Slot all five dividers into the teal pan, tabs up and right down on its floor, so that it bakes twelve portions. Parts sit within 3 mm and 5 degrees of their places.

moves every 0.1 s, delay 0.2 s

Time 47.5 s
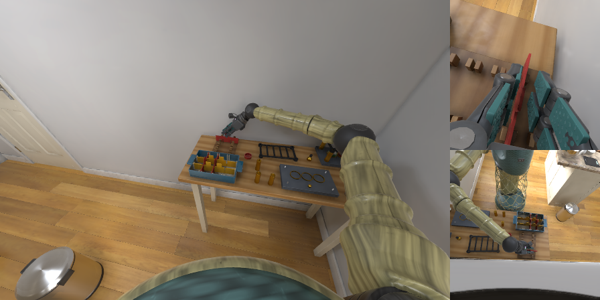C541 R504638462435575516524500597006e616580359

hold
hold
R500487500
R500473499500501500500
R499458495500503500500
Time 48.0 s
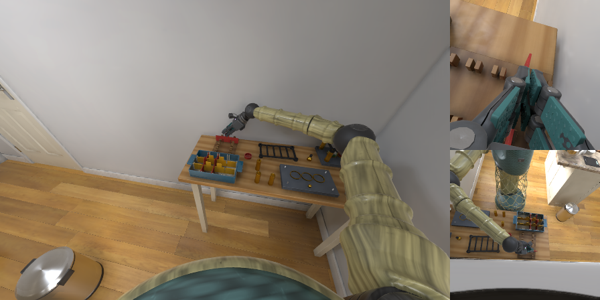C541 R504637462435574516524500597003e616579359

R499454490499506499500
R500462484499512499500
R499475477498516499500
R499488474498518499500e516472486
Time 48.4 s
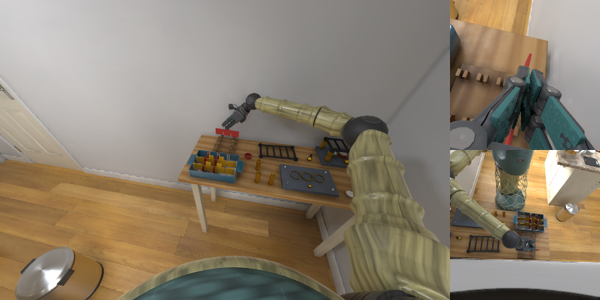C541 R504620458438575522534500594003e621567356

R499495475498518499500e513475487
R499500475498519499500e509475489
R500499474498519498500
R499501473498519498500
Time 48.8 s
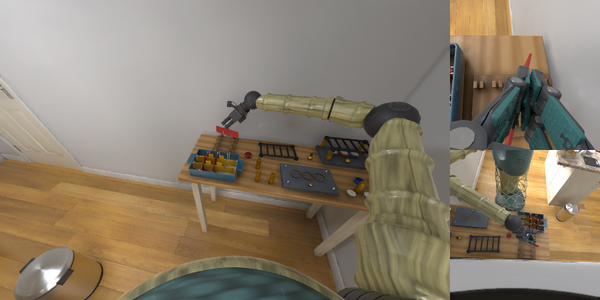C541 R504615447446576536558502581003e627554350

R499500474498519499500
R499501474498519499500
R500501475498519498500
R499501474498519498500e495489500
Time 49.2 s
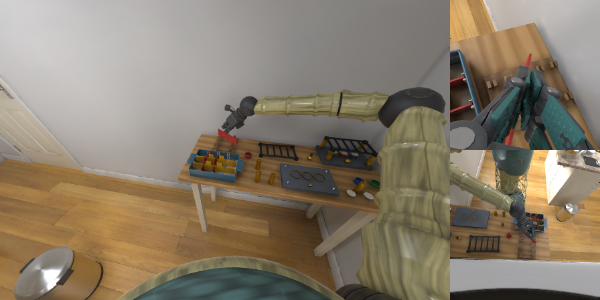C541 R504615436459578548578503562003e628543347

R499501474498519499500
R499501474498519499500
R500501475498519498500
R499501475498519498500
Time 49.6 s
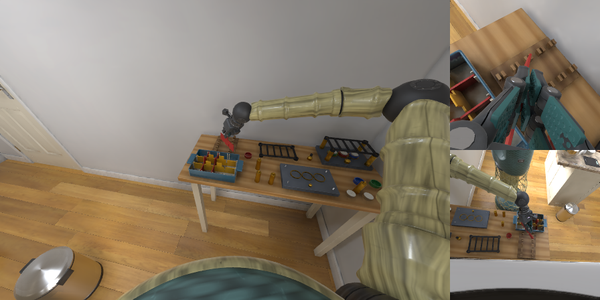C541 R504616425475580555592503538003e625539348

R499501474498519499500
R499501473497519499500
R499501474497519498500
R499501474498519498500
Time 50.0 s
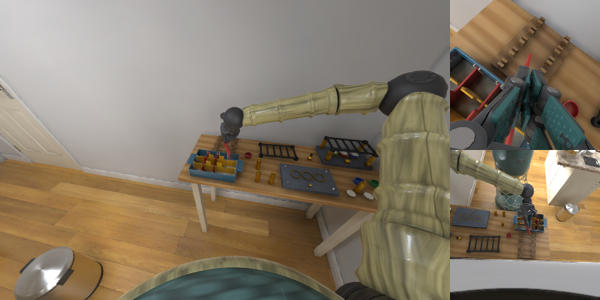C541 R504616414492581558599502511003e619535350

R499501474498518498500
R500500478498516499500
R499500484498512499500e487498506
R499501491499507499500
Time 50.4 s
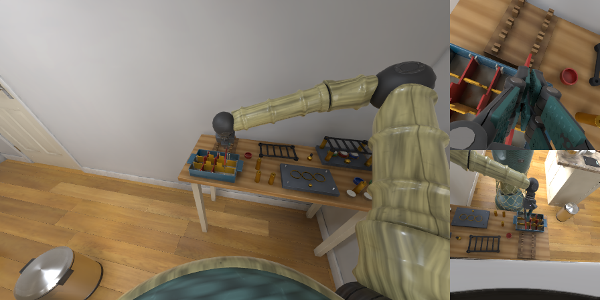C541 R504617403508583556599501485003e612531352

hold
hold
hold
R499508501
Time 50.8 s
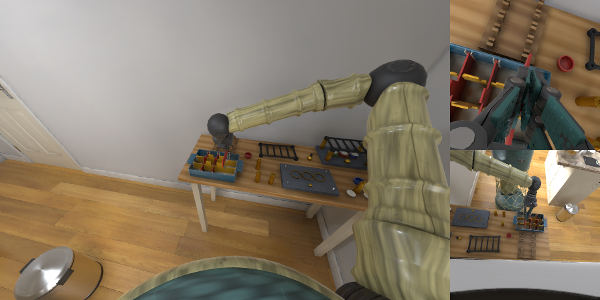C541 R503617401512583555598500479003e609531354

R499517501
R499520501
R500517500
R500513500
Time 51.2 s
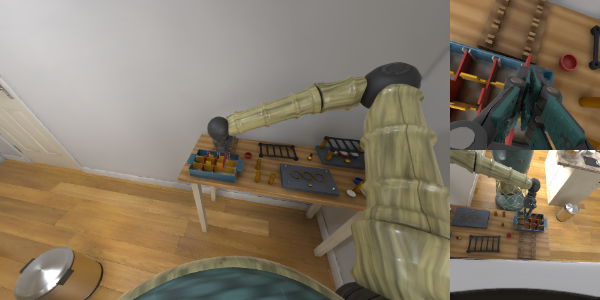C541 R503623401512583554598500479003e608533355

R500508501
R499507499504500499500
R499508495508500498500
R499511494509500498500
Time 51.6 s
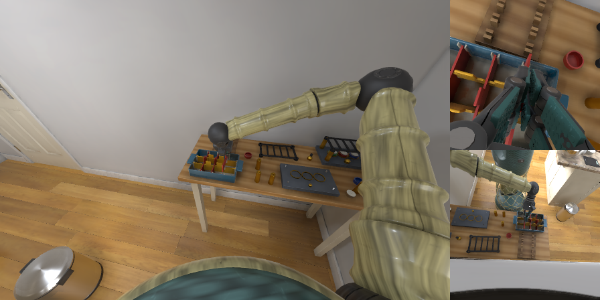C541 R503627402512582556598500479003e607535356

R498514494508500498500
R499516496
R499516498
R500515499
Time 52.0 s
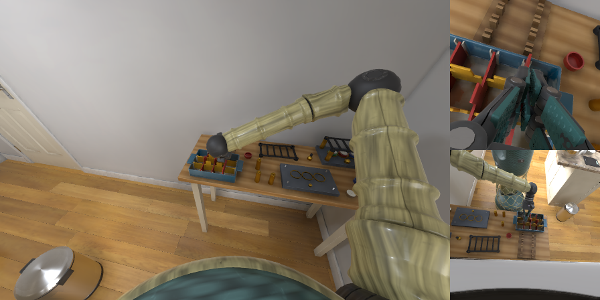C541 R503633399514575565598499479003e603538359

R500512499
R500507499
hold
hold
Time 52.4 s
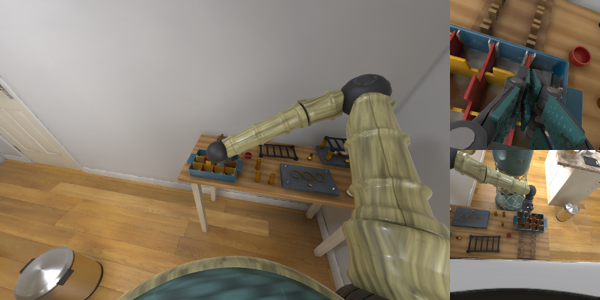C541 R503638399514574565598499479003e602540361

R500501500500500500500
hold
hold
R500500500
R500499500500500500510
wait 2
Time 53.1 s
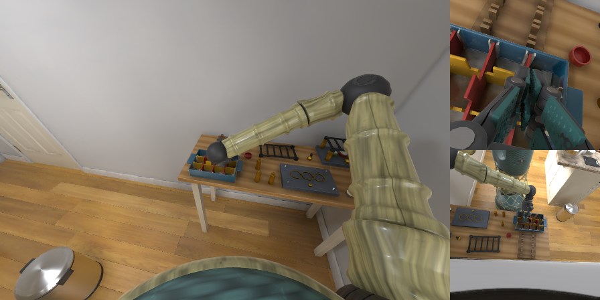C541 R503638399514574565598499479004e602540360

R499499500
hold
hold
hold
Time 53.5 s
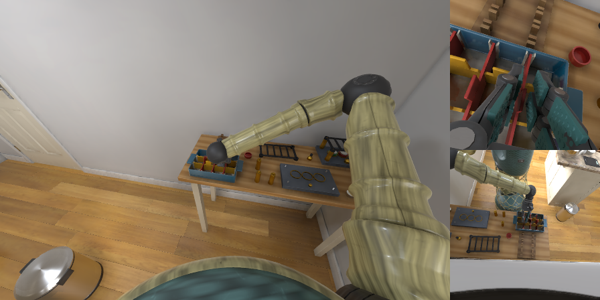C541 R503638399514574565598499479016e602540360

R500487500500500500503
R499474499500500500529
R495462495
R489456490500500500540
R484454485500500500540
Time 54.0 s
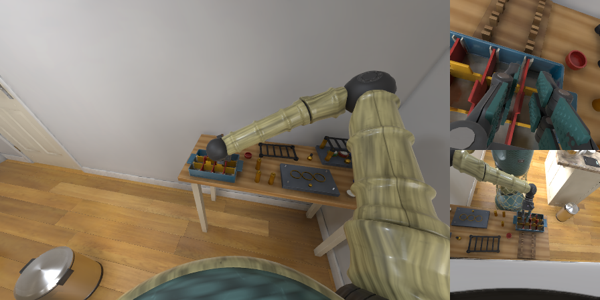C541 R502631399514574565598500479044e603535358

R481457482500500500540e490477494
R483464484500500499531
R487474488
R493486493
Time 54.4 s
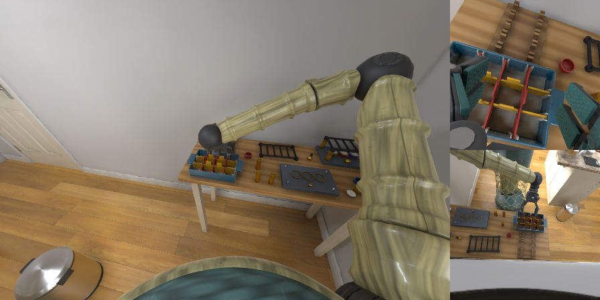C541 R496612392514574565598500479100e599524355

hold
R500500500
hold
hold
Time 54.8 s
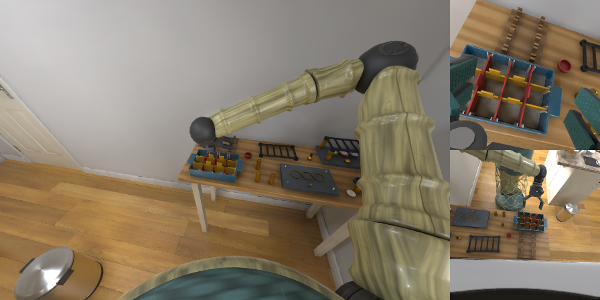C541 R493606390514574565598499479112e598522355

hold
hold
hold
hold
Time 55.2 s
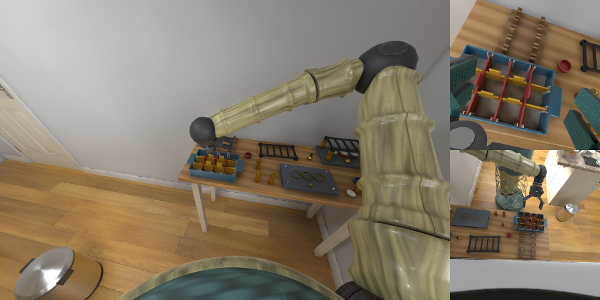C541 R493606390514574565598499479112e598522355

hold
hold
hold
hold
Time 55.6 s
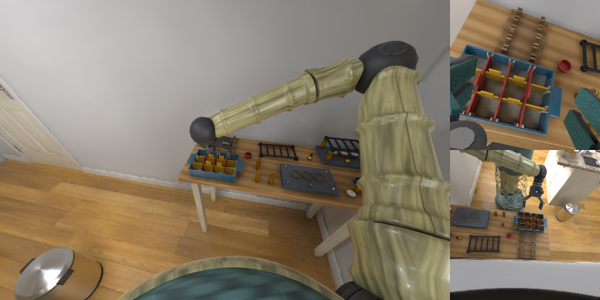C541 R493606390514574565598499479112e598522355

hold
hold
hold
hold
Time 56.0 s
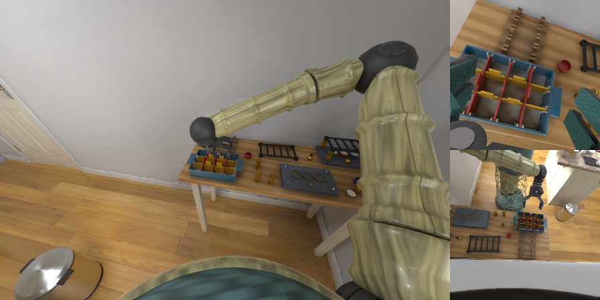C541 R493607390514574565598499479112e598522355

done
